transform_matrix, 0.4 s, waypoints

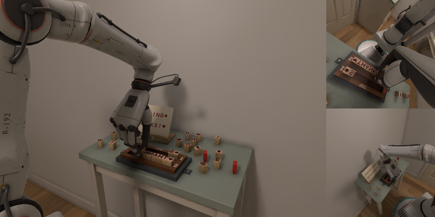R 449 135 880, 15 7 -99, -93 -34 -16, 6, tips 22 47 176, 22 85 178, 10 64 89, -14 61 80, -31 60 72. Base. Camera 115 -397 1238, 60 73 -33, 77 -64 -3
matrix: 0.348 -0.925 0.151 0.449 -0.937 -0.342 0.066 0.135 -0.009 -0.164 -0.986 0.880; gripper: 0.006; thumb: 0.022 0.047 0.176; index: 0.022 0.085 0.178; middle: 0.010 0.064 0.089; ring: -0.014 0.061 0.080; little: -0.031 0.060 0.072
base: 0.000 0.000 0.000

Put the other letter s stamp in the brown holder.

matrix: 0.347 -0.937 0.051 0.449 -0.938 -0.345 0.033 0.135 -0.013 -0.059 -0.998 0.872; gripper: 0.000; thumb: 0.023 0.057 0.173; index: 0.024 0.076 0.175; ring: -0.014 0.061 0.079; little: -0.031 0.060 0.073
